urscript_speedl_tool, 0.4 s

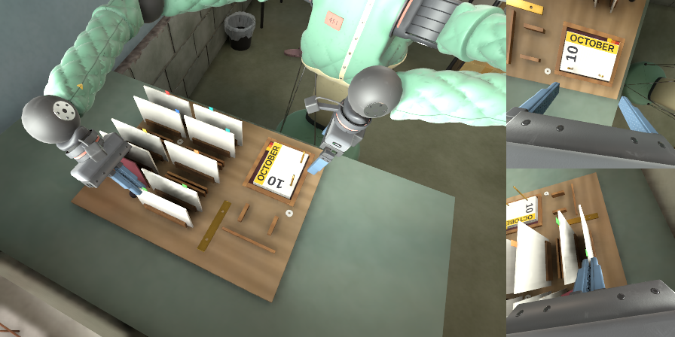R -245 575 303, 55 80 -25, -41 0 -91, 3. L 175 551 399, -22 97 10, 41 0 91, 110. Base. Camera 1530, 2 85 53, 100 -2 0

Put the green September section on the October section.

speedl(in_tool([0.102, -0.001, -0.130, 0.00, 0.09, 0.13]), a=5) # right
rq_move(255) # right
speedl(in_tool([0.001, -0.001, 0.001, 0.00, 0.00, 0.00]), a=5) # left
rq_move(0) # left
set_base([0.000, 0.000, 0.000])
